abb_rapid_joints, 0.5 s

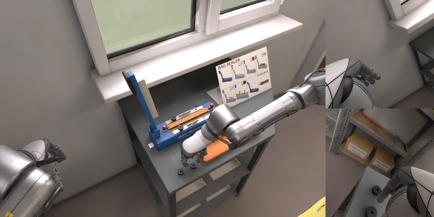R joints 43 46 -80 120 42 -44 12, 459 -39 752, 0 -1 -100, 24 97 -1, 19, tips 14 26 134, 16 76 135, 7 47 78, -11 43 71. L joints 23 81 -33 130 51 -60 58, 562 366 971, -1 -9 -100, -100 6 0, 104, tips 9 10 133, 25 -112 135, 6 -113 135, -11 -113 131. Torso joints 732. Base. Camera 152 238 1506, 60 -32 -73, -52 -85 -5
T_ROB_R: MoveAbsJ [43.0,45.6,-80.1,119.5,41.8,-43.6,12.0], vmax, fine, tool0;
T_ROB_R: g_MoveTo 19.5;
T_ROB_R: Set_thumb [14.4,25.6,134.5];
T_ROB_R: Set_index [16.3,75.9,135.3];
T_ROB_R: Set_middle [7.0,46.7,77.5];
T_ROB_R: Set_ring [-10.6,43.5,70.7];
T_ROB_L: MoveAbsJ [23.2,81.2,-32.6,130.0,50.5,-59.7,57.9], vmax, fine, tool0;
T_ROB_L: g_MoveTo 103.7;
T_ROB_L: Set_thumb [8.8,9.9,133.1];
T_ROB_L: Set_index [24.9,-112.4,134.9];
T_ROB_L: Set_middle [6.5,-112.6,135.3];
T_ROB_L: Set_ring [-11.4,-113.2,131.3];
Set_torso [731.8];
Set_base [0.0,0.0,0.0];

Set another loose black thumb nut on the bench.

T_ROB_R: MoveAbsJ [49.5,47.3,-75.2,114.9,50.6,-44.2,14.2], vmax, fine, tool0;
T_ROB_R: Set_thumb [14.3,26.0,134.4];
T_ROB_R: Set_index [16.2,75.8,135.2];
T_ROB_R: Set_middle [7.1,46.8,80.1];
T_ROB_L: Set_middle [6.5,-112.5,135.3];
Set_base [-0.1,0.1,0.0];
